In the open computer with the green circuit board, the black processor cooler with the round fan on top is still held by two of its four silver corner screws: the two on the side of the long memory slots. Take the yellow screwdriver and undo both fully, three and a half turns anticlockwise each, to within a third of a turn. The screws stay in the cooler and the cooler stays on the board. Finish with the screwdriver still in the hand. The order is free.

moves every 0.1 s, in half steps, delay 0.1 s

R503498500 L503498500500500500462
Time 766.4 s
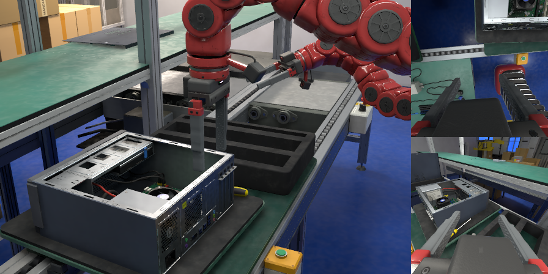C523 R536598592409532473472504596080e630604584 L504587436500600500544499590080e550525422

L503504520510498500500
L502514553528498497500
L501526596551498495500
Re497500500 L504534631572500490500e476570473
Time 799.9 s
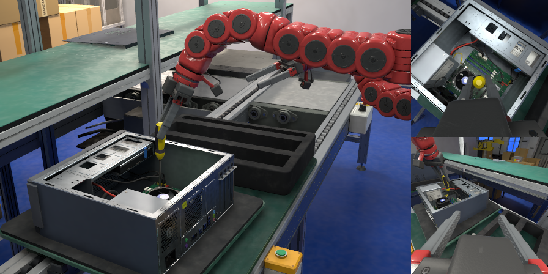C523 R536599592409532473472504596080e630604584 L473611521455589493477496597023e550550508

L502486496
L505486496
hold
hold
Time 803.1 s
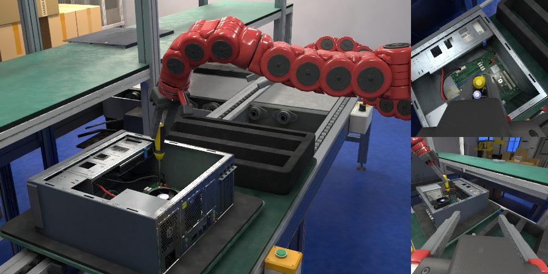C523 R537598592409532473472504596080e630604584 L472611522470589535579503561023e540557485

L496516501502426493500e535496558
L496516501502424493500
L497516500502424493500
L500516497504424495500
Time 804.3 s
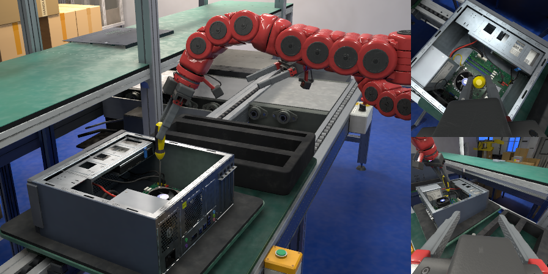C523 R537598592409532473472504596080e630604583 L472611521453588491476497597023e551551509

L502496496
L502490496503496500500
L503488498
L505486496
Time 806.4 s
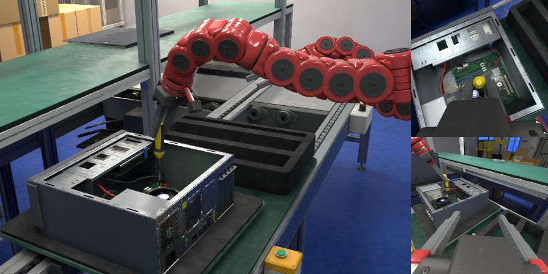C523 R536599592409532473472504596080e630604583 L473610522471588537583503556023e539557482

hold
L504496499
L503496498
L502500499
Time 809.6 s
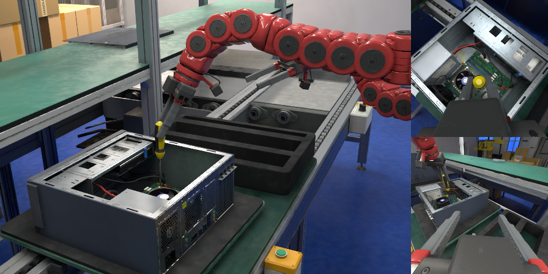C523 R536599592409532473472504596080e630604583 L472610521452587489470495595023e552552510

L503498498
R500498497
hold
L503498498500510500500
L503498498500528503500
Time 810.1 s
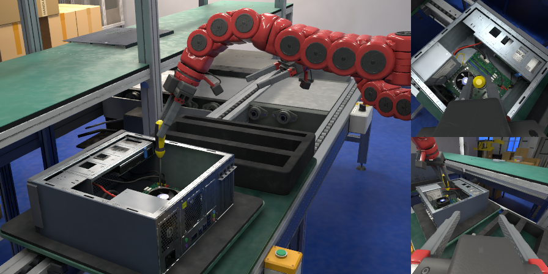C523 R536599592409532473472504596080e630604583 L472610521452587489470495595023e552552510

L500498500497558502500
L497498502493590500500
L492494503493614500500
L495496504493628500500
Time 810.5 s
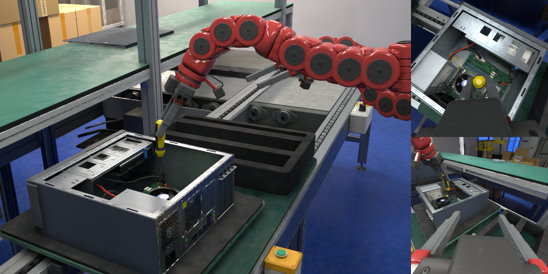C523 R537599592409532472472504596080e630604583 L472610522451587503502498600023e552559501

L500496500495632504500
L509496499498634507500
L512496496498624507500
L510494497499604506500
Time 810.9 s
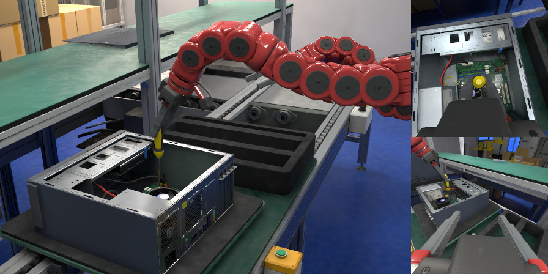C523 R536599592409532473472504596080e630604583 L472610522462587532567502574023e543562484

L507492500501574504500
L507496500501542502500
L504494499
L503496498500506500500
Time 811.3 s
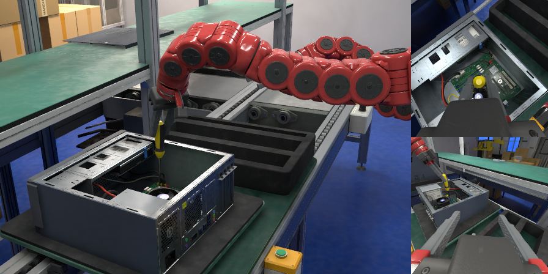C523 R536599592409532473472504596080e630604583 L473610522476586544591504542023e537558478

L502498499
L502502499
L502506499
L502510499
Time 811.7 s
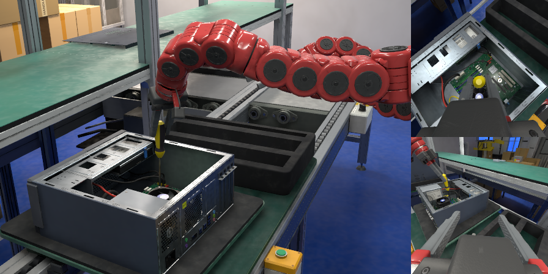C523 R536599592409532473472504596080e630604583 L473610522477586545592504540023e537557478

L502512499
L502514499
L500516497500494500500
L499516498500482500500
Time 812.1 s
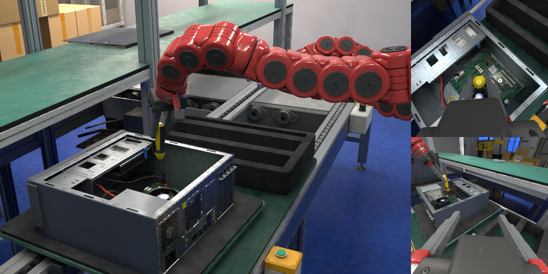C523 R537598592409532473472504596080e630604583 L473611522477586545591504540023e537558478

L497516500500464497500
L494516499502446496500
L493516500502434496500
L493516500501426494500
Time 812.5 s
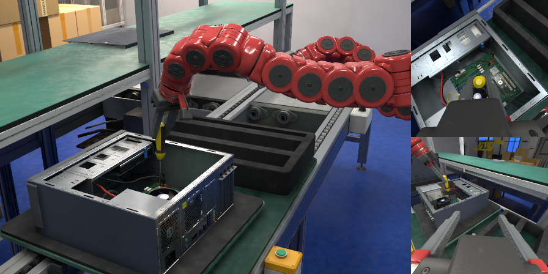C523 R537598592409532473472504596080e630604583 L473611522469586540582503557023e541563481

L493516500501424494500
L492516499501422494500e537494572
L493516498504424495500e537484572
L498516497503422498500e538486576
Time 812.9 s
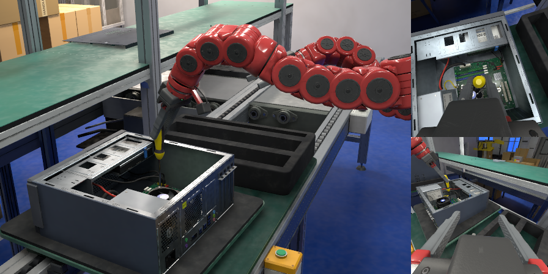C523 R537598592409532473472504596080e630604583 L471611522457587526553501585023e547562491

L504516495503422498500
L505516494504422499500
L507516492504424499500
L510516493506424498500
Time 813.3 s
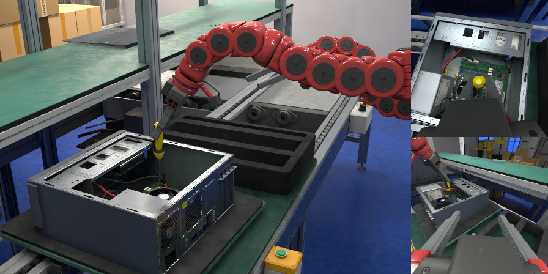C523 R537598592409532473472504596080e630604583 L471611522450586508513499599023e553560502

L508516494506430498500
L506516495505440496500
L504512495504458495500
L504504495504476495500
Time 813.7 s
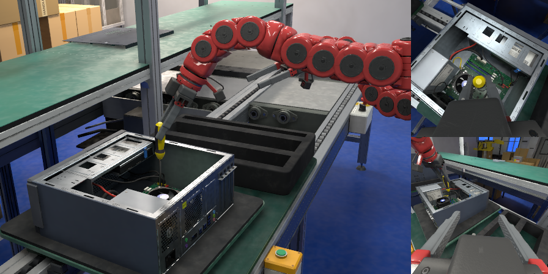C523 R537598592409532473472504596080e630604583 L472611521448585491477496597023e553555510

L504498495502490496500
L505490496502496499500
L505488496501498502500
hold
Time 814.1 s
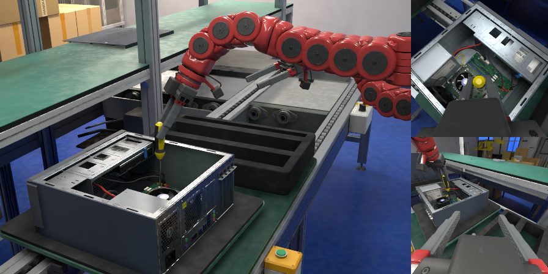C523 R536599592409532473472504596080e630604583 L472611521450586488470496595023e553553511

L505492496500500503500
hold
hold
hold
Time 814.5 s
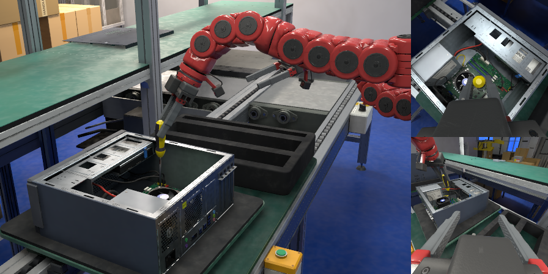C523 R537599592409532473472504596080e630604583 L472610521449585488470495595023e554554511

L502498499498520501500
L500496497497542502500
L496496501496578501500
L492494503493604500500
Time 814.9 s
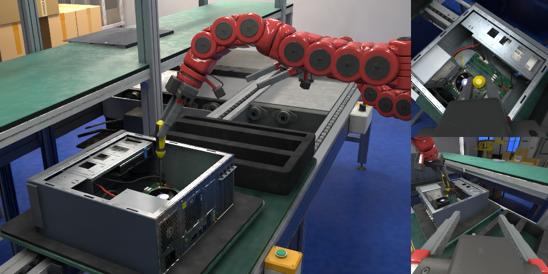C523 R537599592409532473472504596080e630604583 L472610522447585494482496598023e555559507

L492494503493624500500
L498498501493632500500
L504496499496634505500
L513498498498630507500
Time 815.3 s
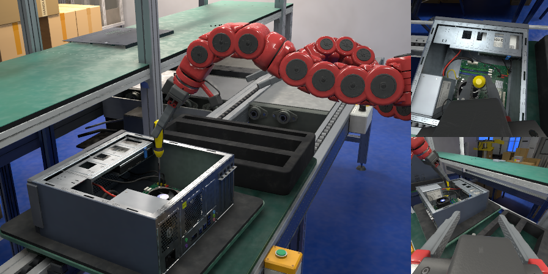C523 R536599592409532473472504596080e630604583 L471610522453586522545501589023e547564488

L514496499500614507500
L509494499501592504500
L506492501500558503500
L504492499
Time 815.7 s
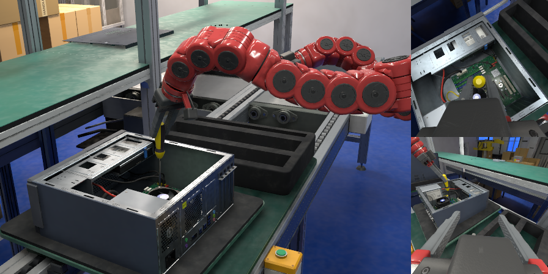C523 R537599592409532473472504596080e630604583 L473610522472585545588504548023e538560478

hold
L503498498500502500500
L503502498
L502506499
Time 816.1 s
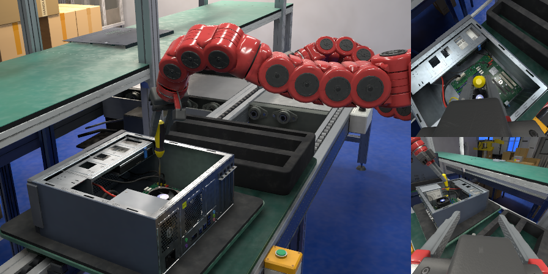C523 R536599592409532473472504596080e630604583 L473610522475585547591504541023e538559477

L502508499
L502510499
L502512499
L502514499500498500500
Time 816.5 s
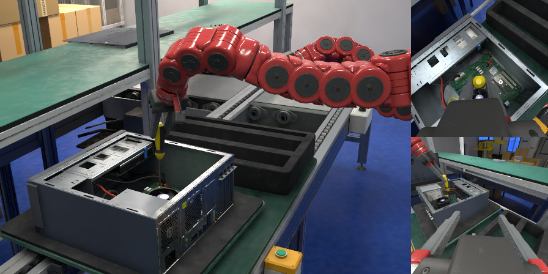C523 R536599592409532473472504596080e630604583 L473611522475585547591504540023e537560477

L499514498500488500500
L499514498502474499500
L496516498502456499500
L494514499502440496500
